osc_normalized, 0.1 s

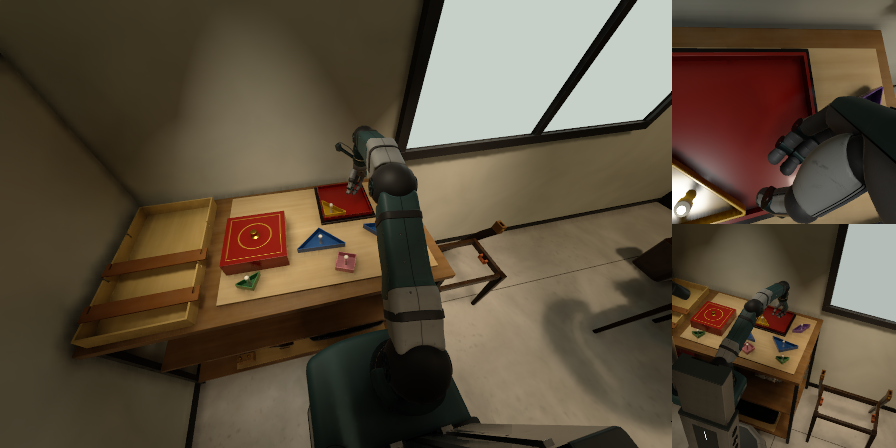R 706 -62 117, -34 45 -82, 55 -61 -57, 23, tips 15 28 125, 24 66 126, 6 66 125. Base. Camera 16 156 731, 64 -14 -75, -22 -98 0

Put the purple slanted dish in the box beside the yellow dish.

[0.015, -0.079, 0.000, 0.010, 0.005, -0.193, 0.51, 0.000, 0.000, 0.000, 0.000, 0.000, 0.000, 0.000, 0.000, 0.000, 0.000, 0.000, 0.000]
